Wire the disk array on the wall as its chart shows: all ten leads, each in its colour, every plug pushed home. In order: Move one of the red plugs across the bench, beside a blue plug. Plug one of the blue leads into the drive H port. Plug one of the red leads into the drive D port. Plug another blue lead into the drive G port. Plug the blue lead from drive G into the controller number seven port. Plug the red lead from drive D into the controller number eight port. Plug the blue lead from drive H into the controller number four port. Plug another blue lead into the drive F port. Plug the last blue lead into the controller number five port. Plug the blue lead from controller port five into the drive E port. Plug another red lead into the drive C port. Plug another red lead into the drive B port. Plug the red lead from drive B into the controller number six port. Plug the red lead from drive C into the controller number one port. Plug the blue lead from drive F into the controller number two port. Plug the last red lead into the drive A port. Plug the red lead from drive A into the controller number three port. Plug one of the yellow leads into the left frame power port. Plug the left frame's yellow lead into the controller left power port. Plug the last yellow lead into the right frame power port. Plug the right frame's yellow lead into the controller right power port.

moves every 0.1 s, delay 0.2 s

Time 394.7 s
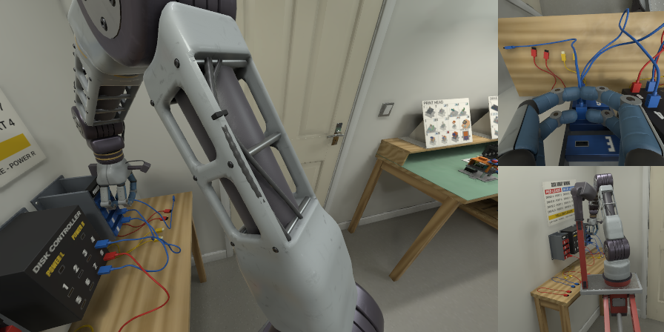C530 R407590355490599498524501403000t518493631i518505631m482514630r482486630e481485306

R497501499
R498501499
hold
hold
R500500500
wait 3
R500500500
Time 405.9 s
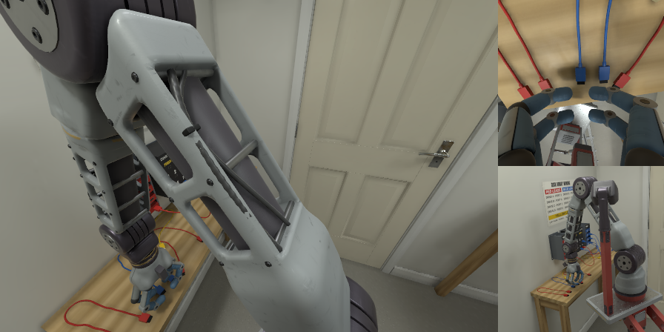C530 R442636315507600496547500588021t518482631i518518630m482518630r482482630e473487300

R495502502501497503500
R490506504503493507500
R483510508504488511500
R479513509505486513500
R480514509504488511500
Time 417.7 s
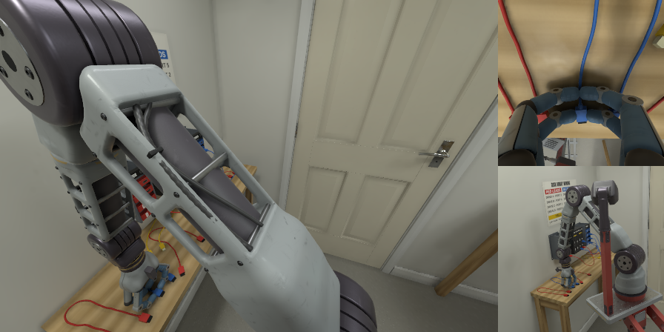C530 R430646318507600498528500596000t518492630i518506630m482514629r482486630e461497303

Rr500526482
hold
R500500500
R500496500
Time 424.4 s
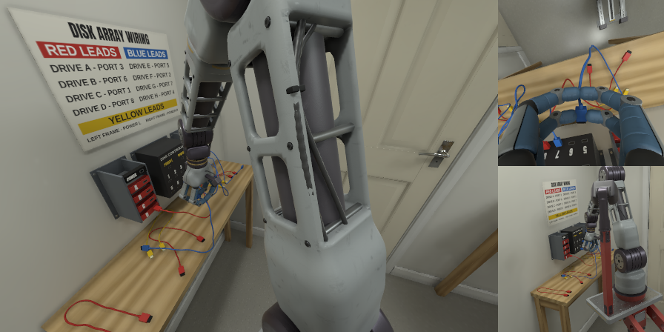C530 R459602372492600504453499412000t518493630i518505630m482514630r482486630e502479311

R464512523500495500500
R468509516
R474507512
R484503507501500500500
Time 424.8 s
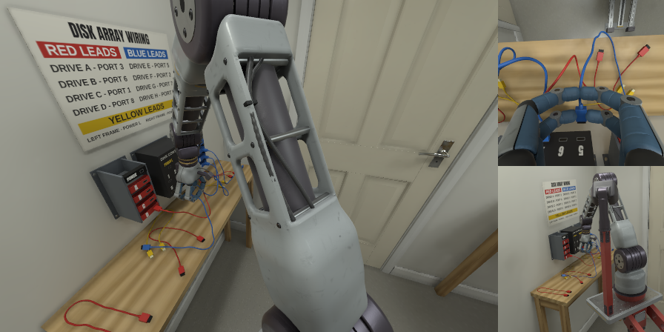C530 R446608383492600501466499406000t518493630i518505630m482514630r482486630e492487322

R490502504
hold
hold
hold
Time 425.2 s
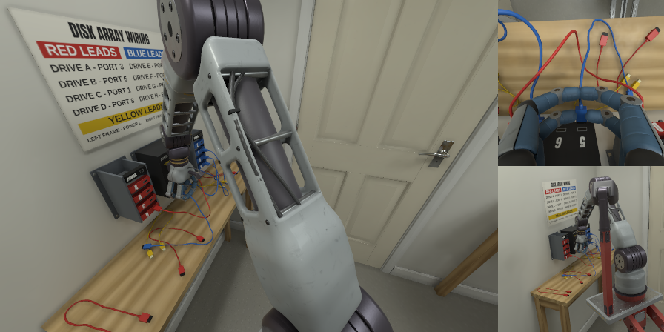C530 R439609385493600502466499406000t518493630i518505630m482514630r482486630e489489324

hold
hold
R500499500500499501500
hold
R500500500
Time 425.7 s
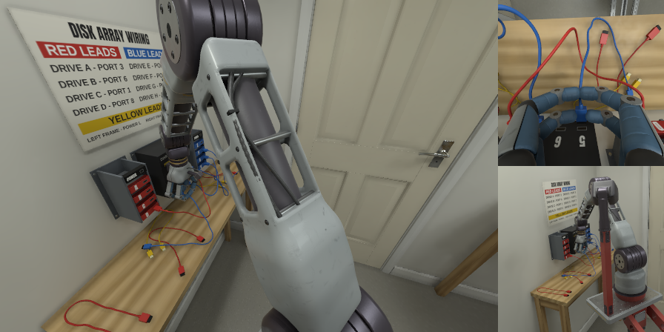C530 R439609385492600502466499406000t518493630i518505630m482514630r482486630e489489323

hold
hold
R504498498500502500500
R509496496500503500500
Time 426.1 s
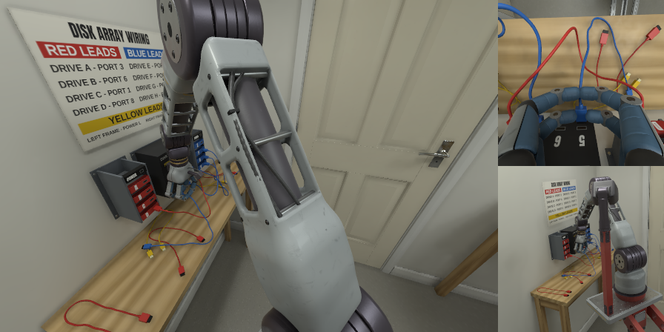C530 R439609385492600502467499406000t518493630i518505630m482514630r482486630e489489323

R516493492500505500500
R522490487500508500500
R528483481501513500500
R531477476501517501500
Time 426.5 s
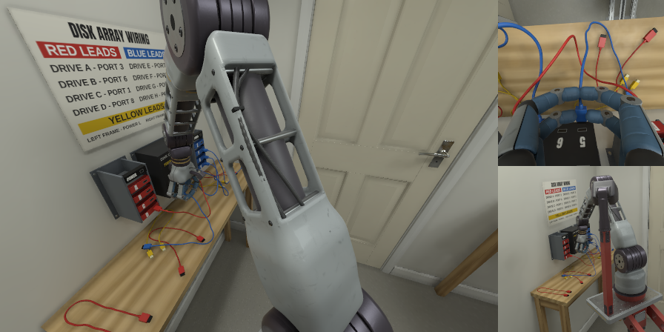C530 R444607383492600502462499408000t518493630i518505630m482514630r482486630e493485319

R528472472501521501500
R523468470501524502500
R518465468502526502500
R515462468502527502500
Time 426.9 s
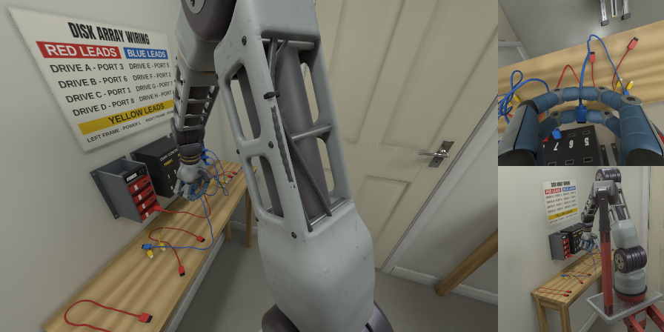C530 R456597373491599507439500421000t518493630i518505630m482514630r482486630e505476304

R509461468503526502500
R505461468503525502500
R500460468503524502500
R496459470503523501500
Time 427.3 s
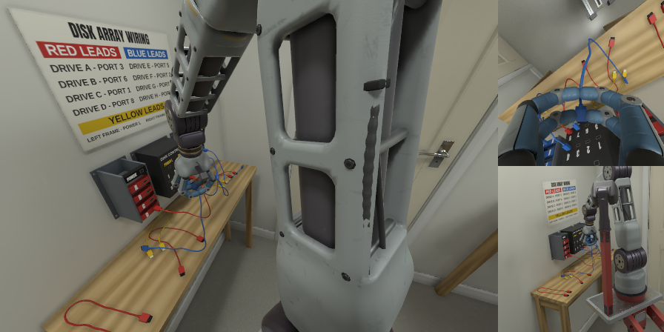C530 R461582360491599515414500449000t518493630i518505630m482514630r482486630e517470285

R491458471504521501500
R488458471504521501500
R487457471504520501500
R486458472504520500500
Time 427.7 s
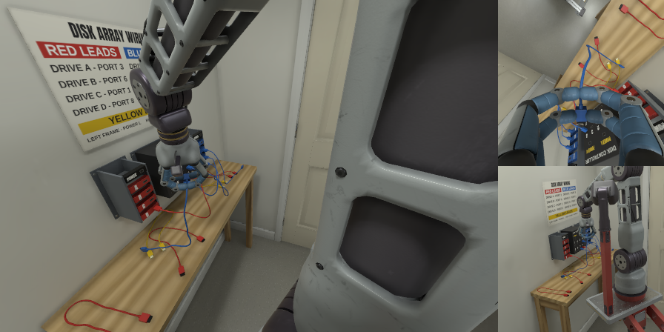C530 R459564347495597523402500478000t518493630i518505630m482514630r482486630e528469272

R485460474504519500500
R484464476503517500500
R484467479503515500500
R482471482502513500500
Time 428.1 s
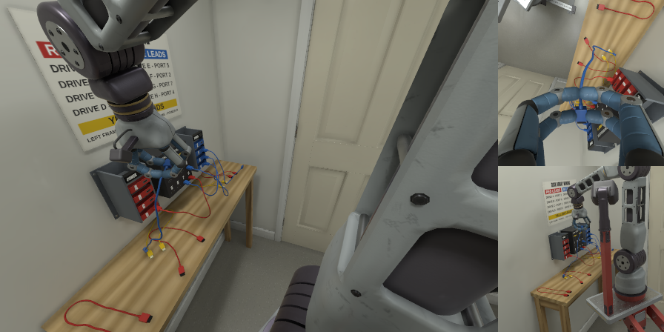C530 R453547336502596529400500506000t518493630i518505630m482514630r482486630e532469271

R481474484502512500500
R481477486501510499500
R484481488501508499500
R487486491501506500500
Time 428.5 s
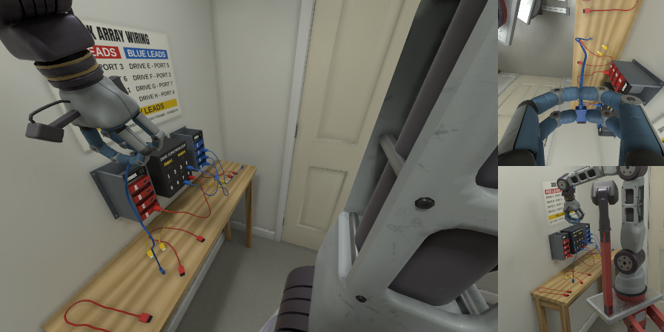C530 R446535329508594532403500525000t518493630i518505630m482514630r482486630e527469273

R491489493501505500500
R494494496500503500500t500518486
R497497498
hold
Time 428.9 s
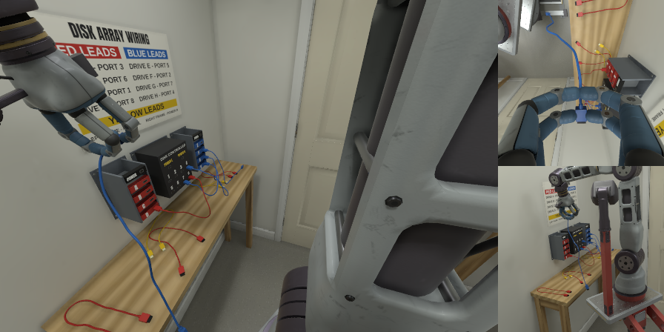C530 R441529325511594532405500533000t518493631i518505630m482514630r482486630e523469275

R500500500
hold
hold
hold
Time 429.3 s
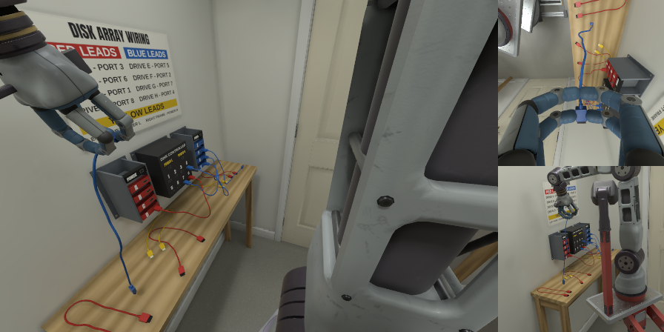C530 R440529325511594532406500533000t518493631i518505630m482514630r482486630e523469275

hold
hold
hold
Rm500474482
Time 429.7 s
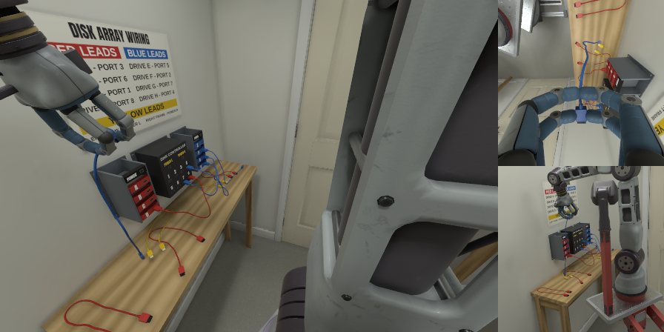C530 R440529325511594532406500533000t518493631i518505630m482514630r482486630e523469275

hold
hold
hold
hold
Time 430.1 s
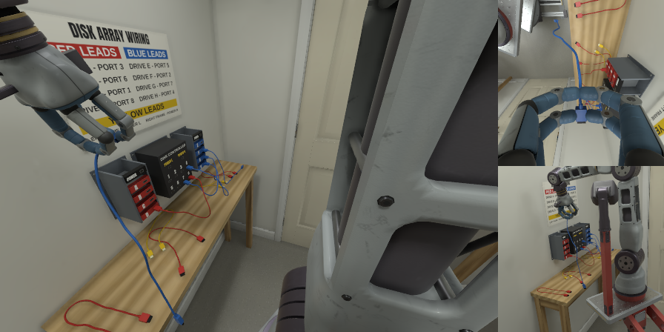C530 R440529325511594532406500533000t518493631i518505630m482514630r482486630e523469275

hold
hold
hold
hold
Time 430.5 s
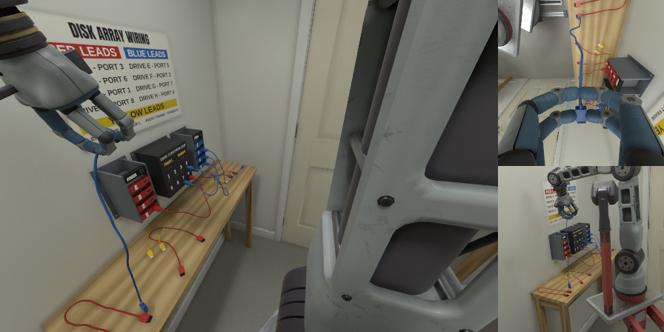C530 R440529325511594532406500533000t518493631i518505630m482514630r482486630e523469275

hold
hold
hold
hold
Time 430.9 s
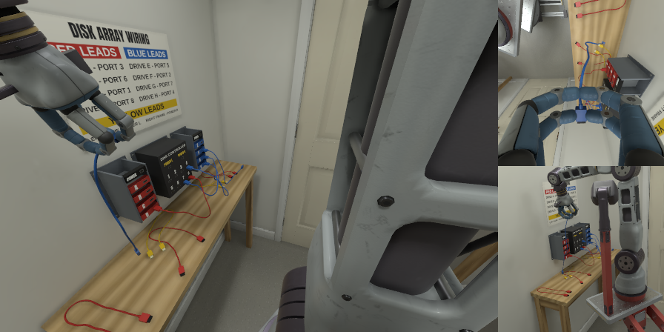C530 R440529325511594532406500533000t518493631i518505630m482514630r482486630e523469275

hold
hold
hold
hold
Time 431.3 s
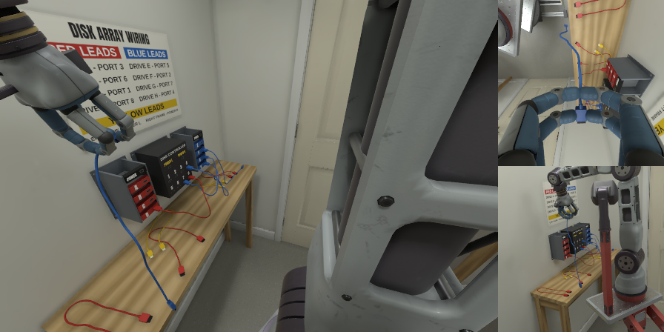C530 R440529325511594532406500533000t518493631i518505630m482514630r482486630e523469275

Ri500474478
hold
hold
hold
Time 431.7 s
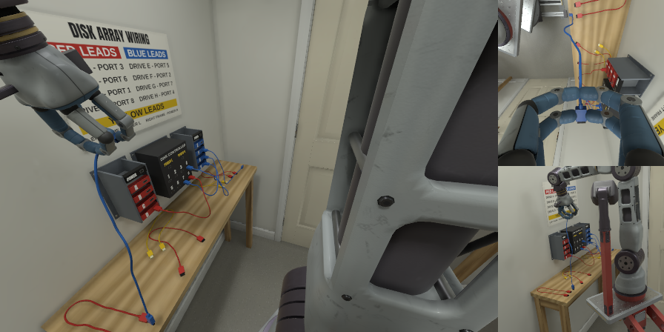C530 R440529325511594532406500533000t518493631i518505630m482514630r482486630e523469275

hold
hold
hold
hold
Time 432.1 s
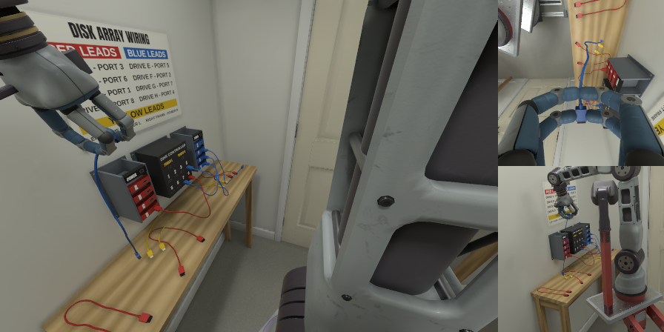C530 R440529325511594532406500533000t518493631i518505630m482514630r482486630e523469275

hold
hold
hold
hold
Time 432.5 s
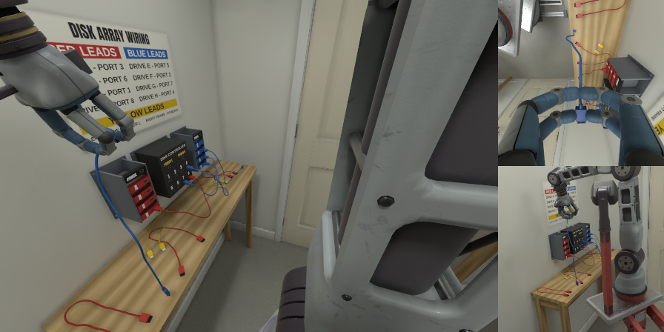C530 R440529325511594532406500533000t518493631i518505630m482514630r482486630e523469275

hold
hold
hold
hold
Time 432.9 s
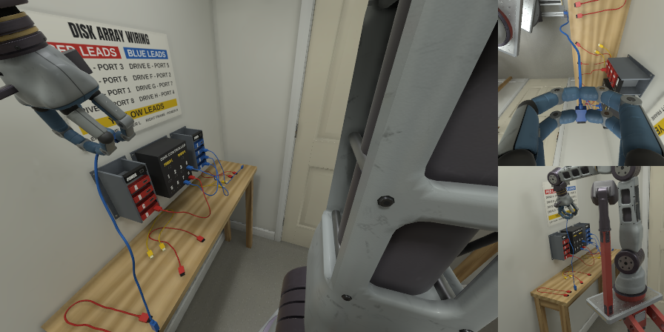C530 R440529325511594532406500533000t518493631i518505630m482514630r482486630e523469275

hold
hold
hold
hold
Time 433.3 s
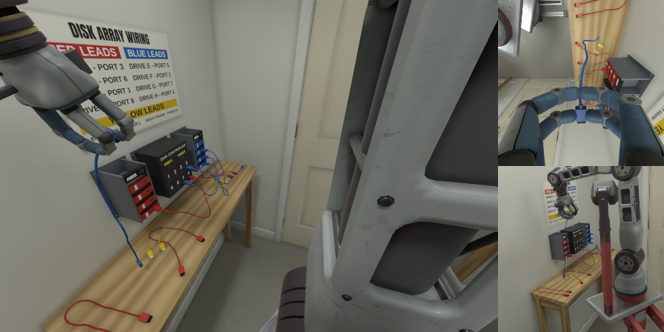C530 R440529325511594532406500533000t518493631i518505630m482514630r482486630e523469275

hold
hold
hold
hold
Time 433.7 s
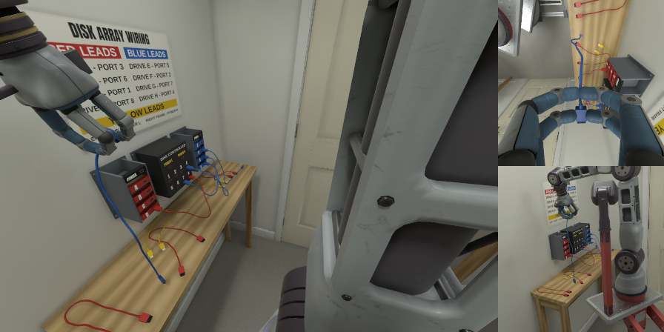C530 R440529325511594532406500533000t518493631i518505630m482514630r482486630e523469275

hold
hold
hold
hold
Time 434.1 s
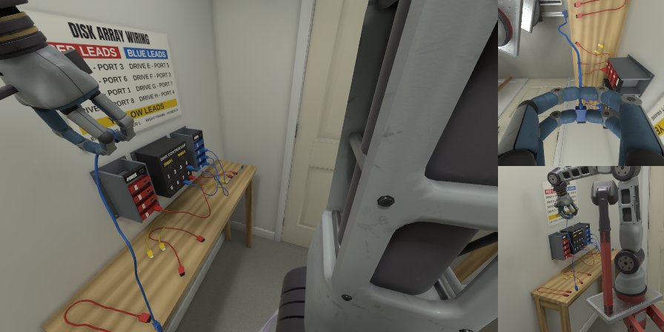C530 R440529325511594532406500533000t518493631i518505630m482514630r482486630e523469275

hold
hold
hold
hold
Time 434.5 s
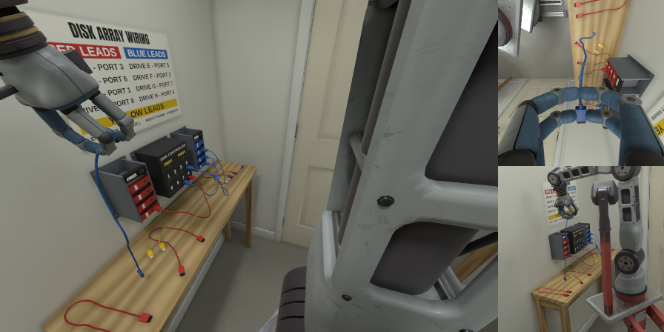C530 R440529325511594532406500533000t518493631i518505630m482514630r482486630e523469275

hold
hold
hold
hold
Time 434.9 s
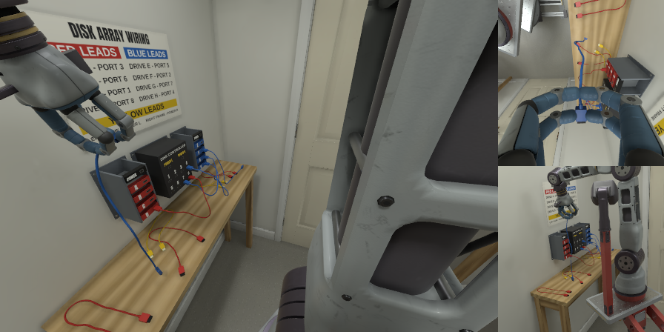C530 R440529325511594532406500533000t518493631i518505630m482514630r482486630e523469275

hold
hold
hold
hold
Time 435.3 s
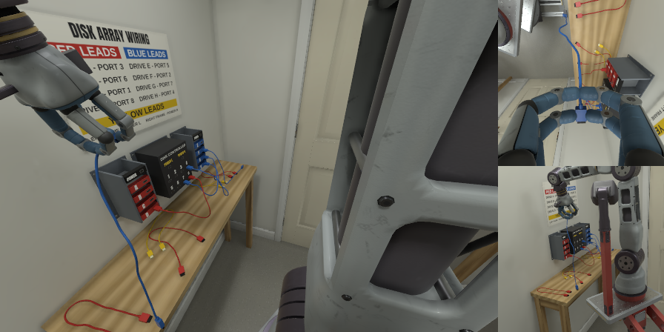C530 R440529325511594532406500533000t518493631i518505630m482514630r482486630e523469275

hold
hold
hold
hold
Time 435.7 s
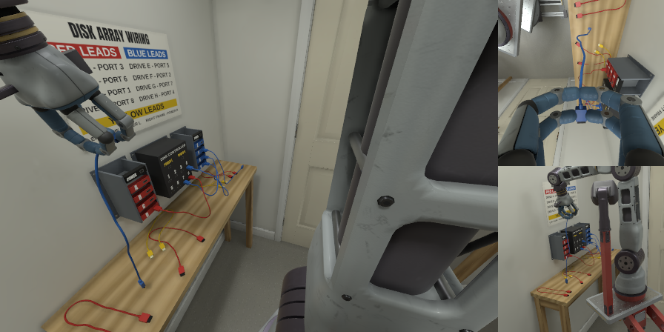C530 R440529325511594532406500533000t518493631i518505630m482514630r482486630e523469275

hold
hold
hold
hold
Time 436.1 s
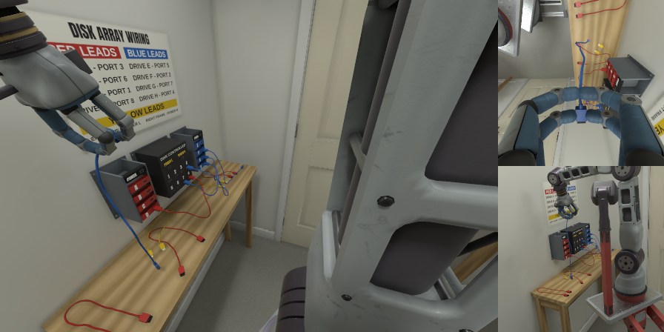C530 R440529325511594532406500533000t518493631i518505630m482514630r482486630e523469275

R500502500
R500504500
R500505500
R500506499
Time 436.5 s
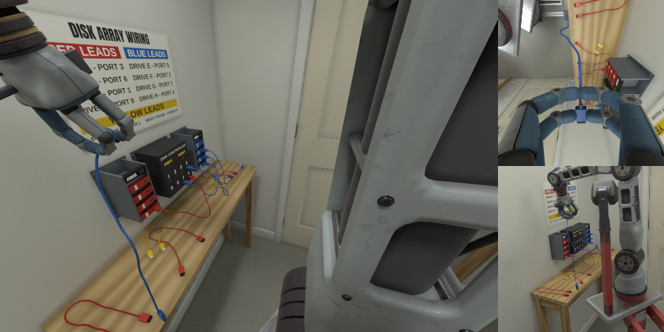C530 R440530325511594532406500533000t518493631i518505630m482514630r482486630e523469275

R500506499
R500506499
R500506500
R500507500
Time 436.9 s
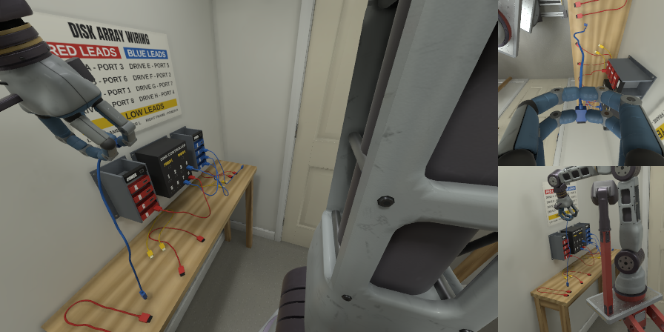C530 R440532325511594532406500533000t518493631i518505630m482514630r482486630e523469275

R500507500
R500506499
R500506499
R500506499
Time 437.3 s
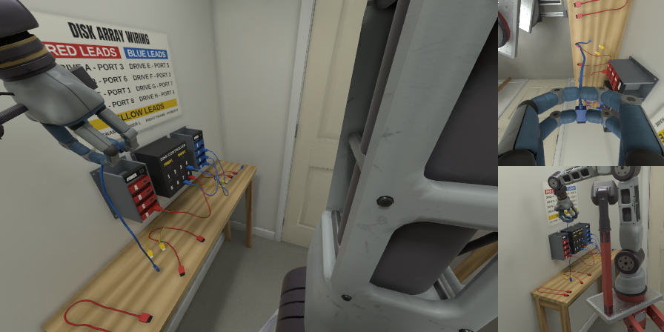C530 R440535325511594532406500533000t518493631i518505630m482514630r482486630e523469275

R500506500
R500506501
R500507502
R501507505
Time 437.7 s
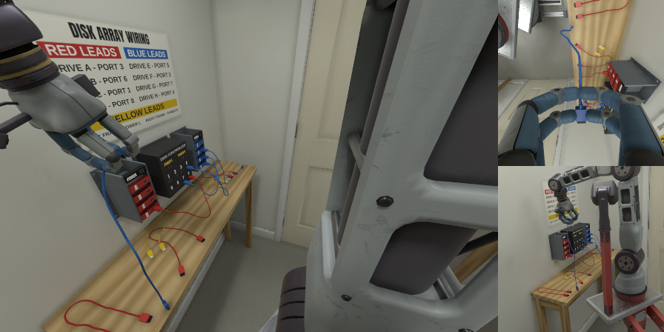C530 R440537324511594532406500533000t518492631i518505630m482514630r482486630e523469275

R502508507
R503508509
R503508510
R503508510
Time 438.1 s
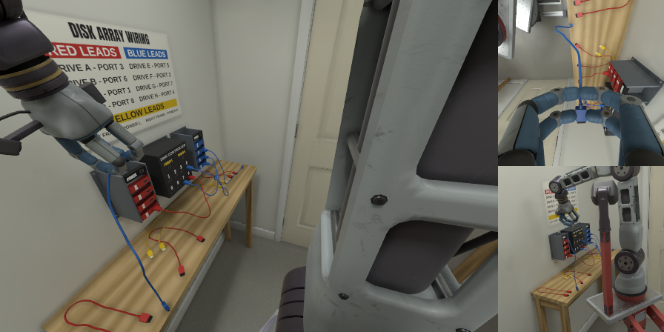C530 R441541327511594532406500533000t518492631i518505630m482514630r482486630e522469275

R502508510
R502506507
R501504505
hold
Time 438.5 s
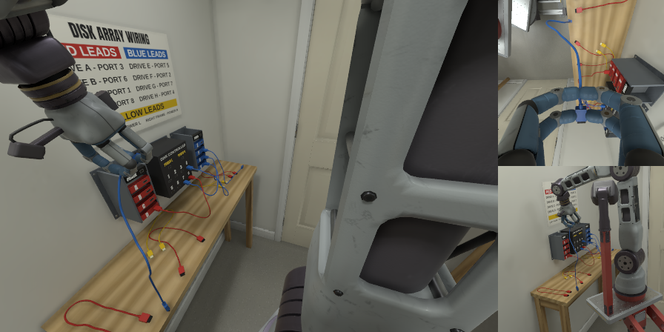C530 R442544331511594532406500533000t518492631i518505630m482514630r482486630e522469275

hold
hold
hold
hold
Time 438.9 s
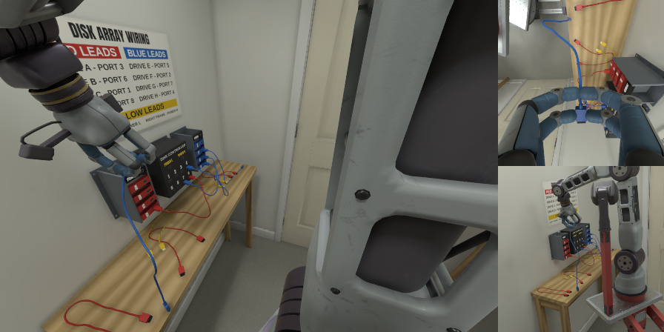C530 R442544331511594532406500533000t518492631i518505630m482514630r482486630e521469276

R498499500
R496499501
R492498502
R488497503
R484496504
